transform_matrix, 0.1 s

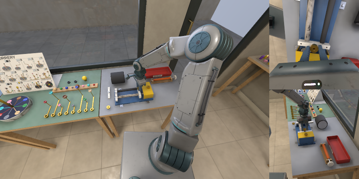R 490 130 96, 0 0 -100, 91 42 0, 28. Base. Camera 0 152 695, 62 1 -79, 2 -100 0
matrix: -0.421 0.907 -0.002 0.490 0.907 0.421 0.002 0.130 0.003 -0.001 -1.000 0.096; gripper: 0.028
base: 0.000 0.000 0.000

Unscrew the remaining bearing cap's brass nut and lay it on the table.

matrix: -0.813 0.582 -0.003 0.489 0.582 0.813 0.001 0.130 0.003 -0.001 -1.000 0.097; gripper: 0.000
